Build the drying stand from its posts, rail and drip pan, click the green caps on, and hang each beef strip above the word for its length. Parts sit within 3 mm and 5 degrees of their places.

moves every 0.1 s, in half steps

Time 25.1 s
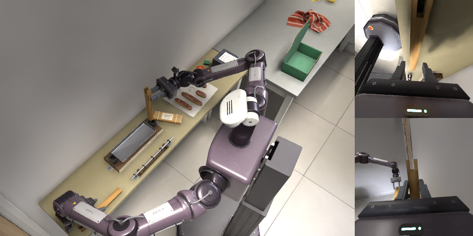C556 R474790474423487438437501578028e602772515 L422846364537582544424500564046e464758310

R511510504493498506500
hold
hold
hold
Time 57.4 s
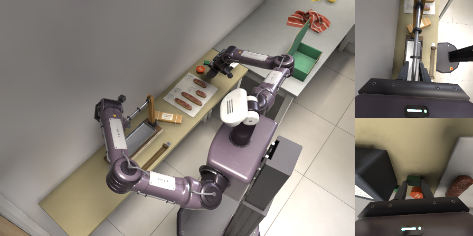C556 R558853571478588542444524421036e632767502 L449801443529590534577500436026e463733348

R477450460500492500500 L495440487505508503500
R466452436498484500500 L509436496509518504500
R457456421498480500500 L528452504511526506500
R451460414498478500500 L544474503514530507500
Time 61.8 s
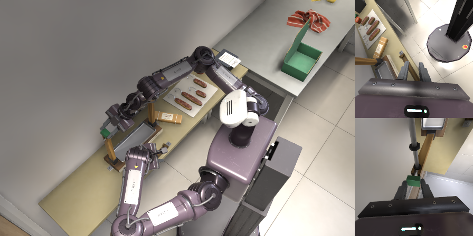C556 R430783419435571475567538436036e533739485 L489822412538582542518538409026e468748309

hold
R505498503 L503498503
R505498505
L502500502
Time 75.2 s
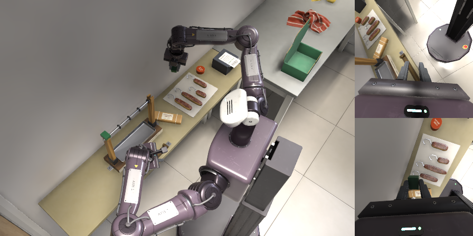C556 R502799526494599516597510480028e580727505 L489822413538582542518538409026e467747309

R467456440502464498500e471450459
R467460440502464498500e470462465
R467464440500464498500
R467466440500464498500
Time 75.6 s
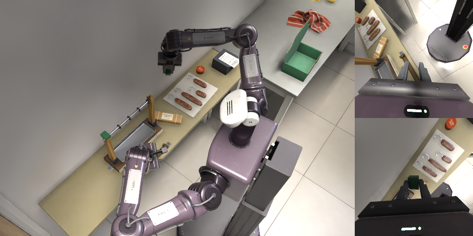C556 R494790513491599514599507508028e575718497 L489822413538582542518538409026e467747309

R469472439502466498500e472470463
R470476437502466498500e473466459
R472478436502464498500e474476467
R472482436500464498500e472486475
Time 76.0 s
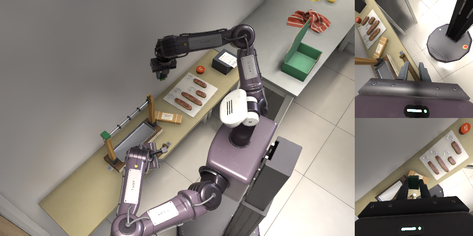C556 R487784499490599513594505534028e570712490 L489822413538582542518538409026e467747309

R470488437500464500500e472490475
R471492439502464500500
R474492438502464500500
R474490436502464500500
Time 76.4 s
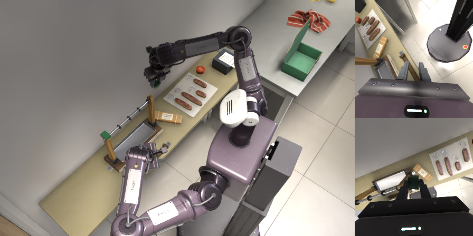C556 R480782485488599511581504559028e565709484 L488822413538582542518538409026e467747309

R474494438502466498500
R475496442502468498500
R483506457500476500500
R490516473500486500500
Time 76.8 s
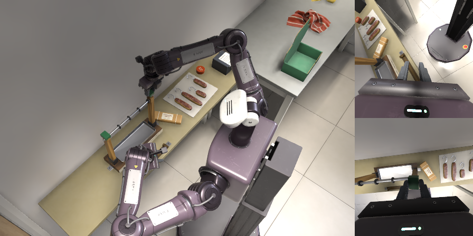C556 R475782473487599509565501576028e560708480 L488822413538582542518538409026e467747309

R498512490500492500500
R502504498
hold
hold
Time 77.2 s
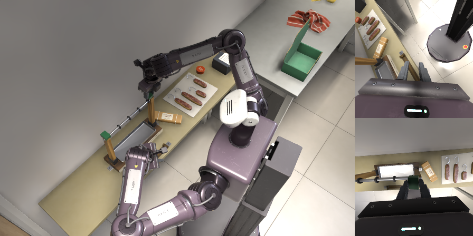C556 R474784471487599509562501578028e559709480 L489822413538582542518538409026e467747309

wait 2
R504498501
R507500503
R507500505
hold
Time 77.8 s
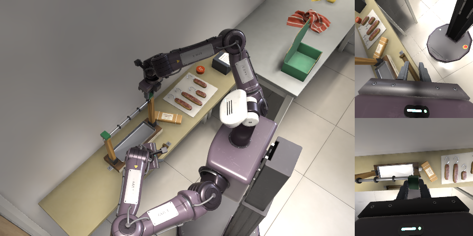C556 R474784472487599509562501578028e559709480 L489822413538582542518538409026e467747309

hold
hold
R507506503500502502500
R511512504501504504500
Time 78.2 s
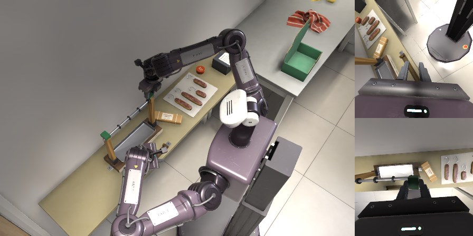C556 R475785472486599509563501578028e560709481 L488822413538582542518538409026e467747309

R511512504
R507510503
R503506503
R499502506
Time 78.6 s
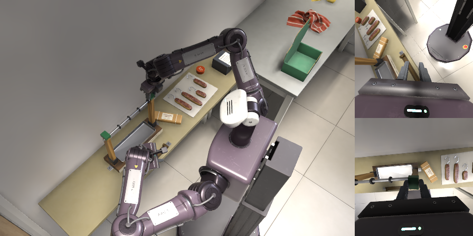C556 R476787473485598510564502577028e560710483 L489822413538582542518538409026e467747309

R499500506502500500500
R501500506500500500500
R501500506486500501500
R504502507472500502500
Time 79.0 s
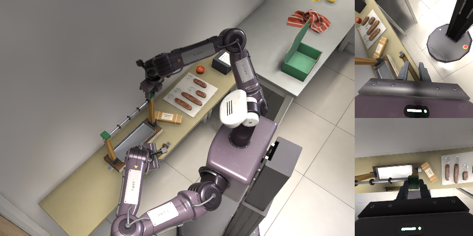C556 R475787474485599506564505577028e561711484 L488822412538582542518538409026e467747309

R504504507466500503500
R503504505466500503500e514526538
R504504501480500502500
R503504497
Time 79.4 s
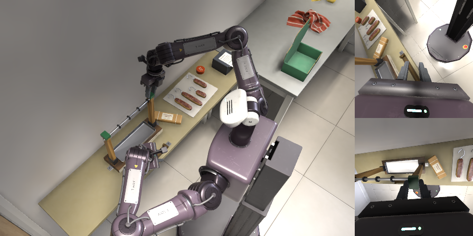C556 R475788475484597484563523574028e565716492 L489822413538582542518538409026e467747309

R502506491500500500500
R502506489
R503510493
R503514497
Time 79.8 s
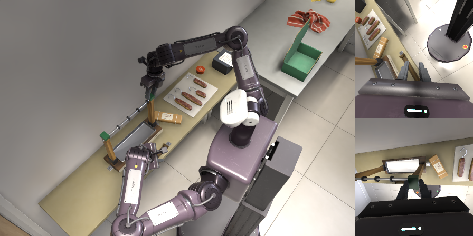C556 R475789473483597484563523574028e564716492 L489822413538582542518538409026e467747309

R504520499
R502522500
R502514502
R502508502
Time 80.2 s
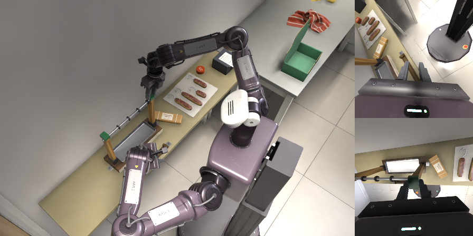C556 R475789473483597484563523574028e564717492 L489822413538582542518538409026e467747309

R502502500
R502500500
R504498499
hold
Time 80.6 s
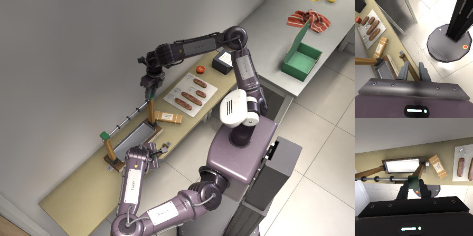C556 R475789474484597484563523574028e564717492 L488822413538582542518538409026e467747309

hold
hold
hold
R502498498498500500500
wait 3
R501502496
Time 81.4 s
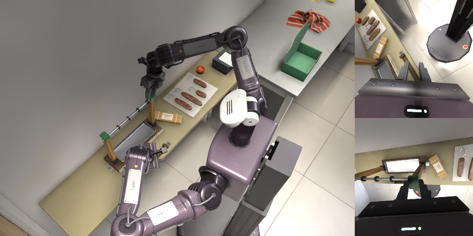C556 R475789473484597484563522574028e564716492 L489822413538582542518538409026e467747309

R498506492
R496506493
R496504493
hold
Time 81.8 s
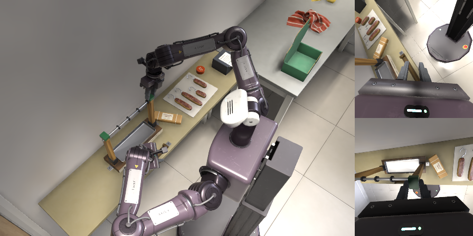C556 R475789473485598485564521574028e563716491 L489822413538582542518538409026e467747309

hold
R502504500
R505504503
hold
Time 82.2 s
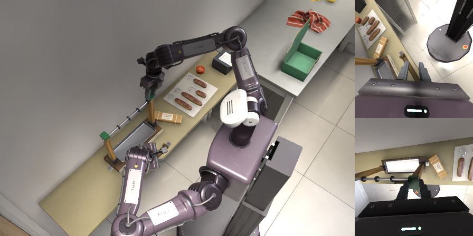C556 R475789473484598485564522574028e563716492 L489822413538582542518538409026e467747309

R504504499
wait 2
R502502498
R502502500498500500517
hold
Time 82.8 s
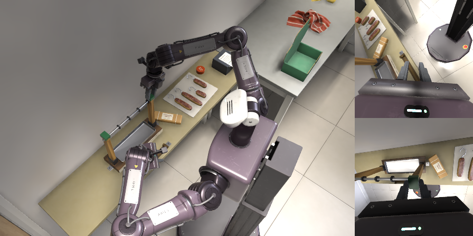C556 R475789473484598485564522574028e564716492 L489822413538582542518538409026e467747309

hold
hold
hold
hold
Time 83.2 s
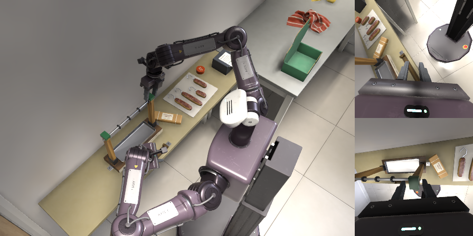C556 R475790473484597484563523574045e564717492 L488822413538582542518538409026e467747309

R504494499
R507476503
R515458511500500500504
R537468529502500500500
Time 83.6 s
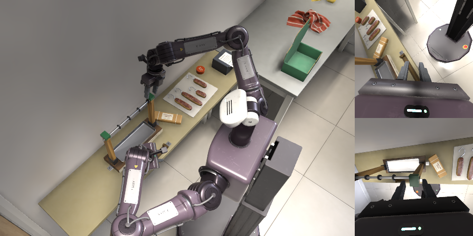C556 R476785474484597484563523574045e565715492 L488822413538582542518538409026e467747309

R559492545503498497500
R571522556505498495500
R576546559507498494500e548510523
R574560558507496494500e544524532
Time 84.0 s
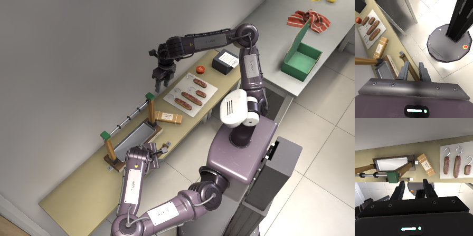C556 R490789486487598487563518575049e577716496 L489822413538582542518538409026e467747309

R569564555507496494500e537540539
R567568553505498493500
R565572554505498493500
R562574552507498494500
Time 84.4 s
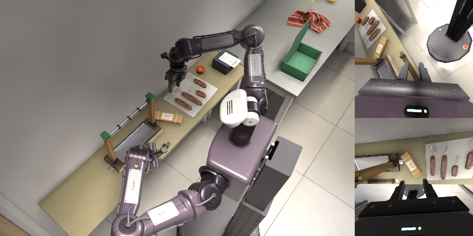C556 R505804498492599491562512578049e586725504 L489822413538582542518538409026e467748309

R561576548507498494500e531548530
R561576546507498494500
R559578547505498495500e530554526
R561578546505496495500e527556523
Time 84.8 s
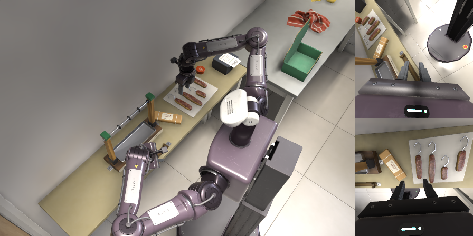C556 R518821509496600495561507579049e594736510 L489822413538582542518538409026e467747309

R561578544507496494500e531558520
R557576539507498496500e532566518
R550572534505498497500e527560513
R534562523503500497500e510542508
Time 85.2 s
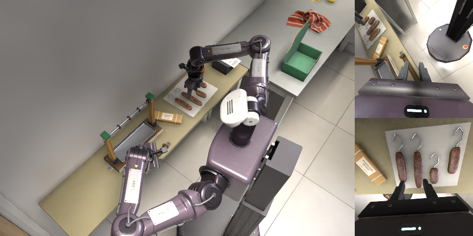C556 R530839518499600499559501581049e602750514 L489822413538582542518538409026e467747309

R517548511502500498500e497530507
R507526503
R502508500
hold
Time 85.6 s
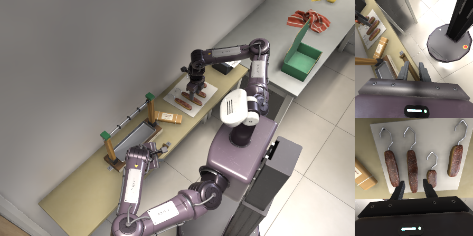C556 R532846520500600499559500581049e602754514 L489822413538582542518538409026e467747309

hold
hold
hold
R499498496
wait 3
